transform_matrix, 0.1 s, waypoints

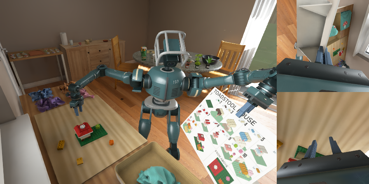R 220 -637 95, 0 0 -100, -99 11 0, 42. L 542 279 430, 13 -48 -87, 24 -83 50, 3. Base. Camera 1102 -116 828, -86 -7 -50, -10 99 3
right matrix: -0.110 -0.994 0.002 0.220 -0.994 0.110 0.005 -0.637 -0.005 -0.001 -1.000 0.095; gripper: 0.042
left matrix: 0.963 0.236 0.133 0.542 0.271 -0.834 -0.481 0.279 -0.003 0.499 -0.867 0.430; gripper: 0.003
base: 0.000 0.000 0.000

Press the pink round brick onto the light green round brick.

right matrix: -0.074 -0.997 0.002 0.217 -0.997 0.074 -0.002 -0.645 0.001 -0.002 -1.000 0.096
left matrix: 0.963 0.235 0.134 0.541 0.271 -0.831 -0.485 0.278 -0.002 0.503 -0.864 0.430; gripper: 0.000
